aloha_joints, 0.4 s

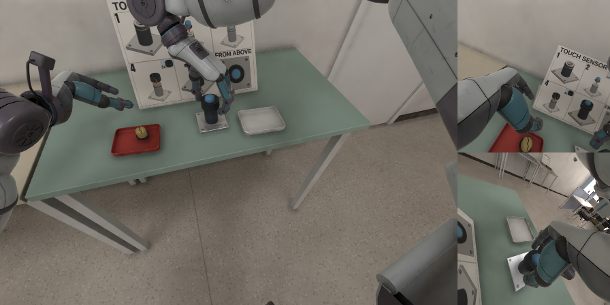R joints 141 35 -111 95 116 -110 -154, 681 -201 80, 1 0 -100, -85 -53 -1, 65, tips 22 15 153, 30 100 155, 6 100 155. L joints 78 39 -40 125 33 -69 96, 756 28 122, 26 -73 -64, -95 -32 -2, 33, tips 21 -21 153, 22 -95 155, 8 -55 92. Torso joints 281. Base. Camera 244 -34 442, 54 -28 -79, -46 -89 0
[1.362, 0.688, -0.704, 2.174, 0.569, -1.197, 1.670, 0.28, 0.021, -0.021, 0.153, 0.022, -0.095, 0.155, 0.008, -0.055, 0.092, 2.460, 0.618, -1.944, 1.664, 2.028, -1.915, -2.696, 0.55, 0.022, 0.015, 0.153, 0.030, 0.100, 0.155, 0.006, 0.100, 0.155, 0.281, 0.000, 0.000, 0.000]

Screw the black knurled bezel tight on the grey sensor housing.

[1.363, 0.688, -0.703, 2.174, 0.569, -1.197, 1.670, 0.28, 0.022, -0.020, 0.153, 0.022, -0.094, 0.155, 0.008, -0.054, 0.092, 2.458, 0.620, -1.942, 1.659, 2.039, -1.913, -2.674, 0.50, 0.022, 0.019, 0.153, 0.030, 0.096, 0.155, 0.006, 0.095, 0.155, 0.281, 0.000, 0.000, 0.000]
